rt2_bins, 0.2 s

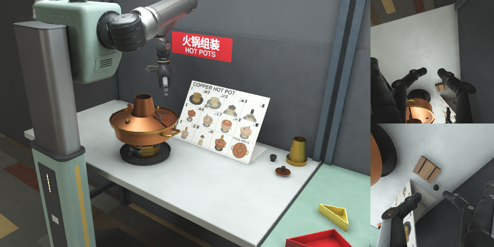R 506 -25 195, -4 -9 -99, 72 69 -9, 43, tips 0 -32 145, 23 103 129, 0 30 147, -23 102 129. L 461 329 324, 1 0 -100, 96 -29 1, 21, tips 0 20 145, 23 -102 129, 0 -19 146, -23 -103 129. Base. Camera -743 -1107 748, 73 56 -40, 61 -79 1

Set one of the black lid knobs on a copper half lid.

0 141 114 96 123 122 167 166 128 128 128 128 128 128 128 128 128 128 128 128 128 128 128 128 128 128 211 128 128 128 128 128 128 128 128 128 128 128 128 128 128 128
